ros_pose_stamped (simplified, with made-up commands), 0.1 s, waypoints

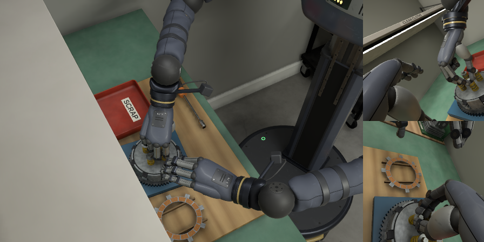R 556 -210 112, 0 -1 -100, 89 45 -1, 6, tips 18 36 124, 23 56 124, 6 58 125, -10 41 61, -22 40 55. L 610 -92 185, 15 -60 -78, -19 76 -62, 96, tips 15 12 123, 21 -106 124, 4 -106 125, -13 -107 122, -28 -104 102. Base. Camera 999 203 1117, -44 -36 -82, -63 78 0
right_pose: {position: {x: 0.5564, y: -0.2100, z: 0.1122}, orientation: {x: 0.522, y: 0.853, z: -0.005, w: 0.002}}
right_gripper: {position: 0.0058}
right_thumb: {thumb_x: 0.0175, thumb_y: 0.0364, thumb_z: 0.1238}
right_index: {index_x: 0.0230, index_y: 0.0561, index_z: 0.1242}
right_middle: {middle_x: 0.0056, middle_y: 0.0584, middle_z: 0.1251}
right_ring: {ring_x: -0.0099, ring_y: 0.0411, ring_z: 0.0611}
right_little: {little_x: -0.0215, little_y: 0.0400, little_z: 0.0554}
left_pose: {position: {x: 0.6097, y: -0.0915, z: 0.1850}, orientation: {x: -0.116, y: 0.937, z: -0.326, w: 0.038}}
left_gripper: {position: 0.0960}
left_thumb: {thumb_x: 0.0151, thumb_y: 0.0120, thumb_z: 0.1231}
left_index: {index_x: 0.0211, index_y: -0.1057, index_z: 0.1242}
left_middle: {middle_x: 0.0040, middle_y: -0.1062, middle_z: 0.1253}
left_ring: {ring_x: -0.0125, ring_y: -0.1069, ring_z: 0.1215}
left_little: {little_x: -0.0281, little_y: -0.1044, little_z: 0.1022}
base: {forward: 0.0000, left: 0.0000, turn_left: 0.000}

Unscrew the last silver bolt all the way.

right_pose: {position: {x: 0.5564, y: -0.2100, z: 0.1102}, orientation: {x: 0.230, y: 0.973, z: -0.001, w: -0.002}}
right_gripper: {position: 0.0000}
right_thumb: {thumb_x: 0.0163, thumb_y: 0.0472, thumb_z: 0.1203}
right_index: {index_x: 0.0231, index_y: 0.0541, index_z: 0.1233}
right_middle: {middle_x: 0.0056, middle_y: 0.0530, middle_z: 0.1226}
right_ring: {ring_x: -0.0099, ring_y: 0.0421, ring_z: 0.0591}
right_little: {little_x: -0.0213, little_y: 0.0407, little_z: 0.0537}
left_pose: {position: {x: 0.6104, y: -0.0913, z: 0.1843}, orientation: {x: -0.117, y: 0.938, z: -0.323, w: 0.037}}
base: {forward: 0.0001, left: -0.0001, turn_left: 0.000}
